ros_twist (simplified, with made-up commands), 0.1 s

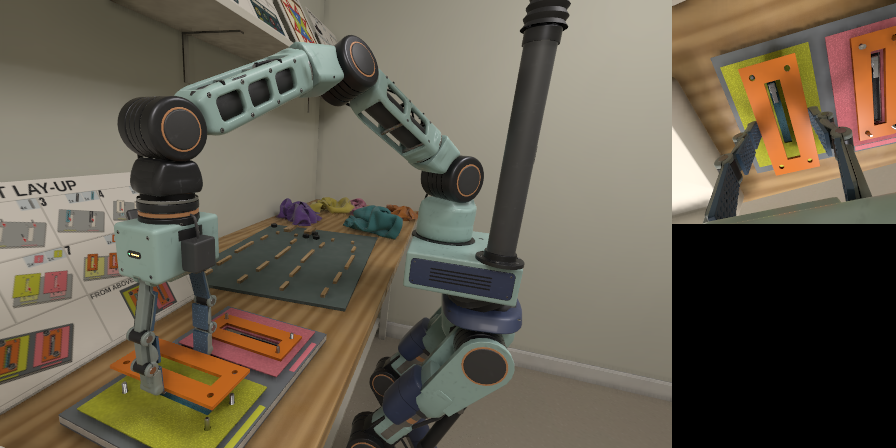R 337 546 79, -1 0 -100, -6 -100 1, 69. Base. Camera 47 845 359, 29 -93 -24, -95 -31 6

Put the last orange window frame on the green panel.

twist: {linear: {x: 0.000, y: 0.008, z: -0.021}, angular: {x: 0.00, y: 0.00, z: 0.00}}
gripper: {position: 0.064}
cmd_vel: {linear: {x: 0.000, y: 0.000}, angular: {z: 0.00}}
